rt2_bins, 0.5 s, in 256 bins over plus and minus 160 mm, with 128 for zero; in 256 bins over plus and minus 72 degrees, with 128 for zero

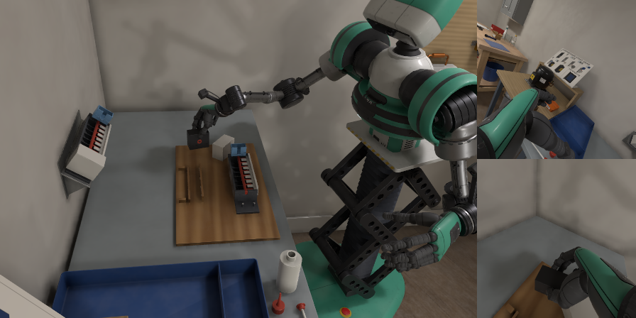R 562 -300 116, 42 0 -91, -1 -100 0, 32, tips 15 23 124, 24 70 125, 6 70 125, -10 40 61, -21 39 55. L 377 453 295, 76 -56 -32, -62 -78 -11, 96, tips 15 12 123, 21 -106 124, 4 -106 125, -13 -107 122, -28 -104 102. Base. Camera 878 880 866, -30 -76 -58, -94 34 5

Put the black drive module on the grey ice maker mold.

0 122 161 153 128 128 166 209 128 128 128 128 128 128 128 128 128 128 128 125 128 129 126 128 128 128 128 128 128 0 128 128 128 128 128 128 128 128 128 128 128 128 128 128 128 128 128 128
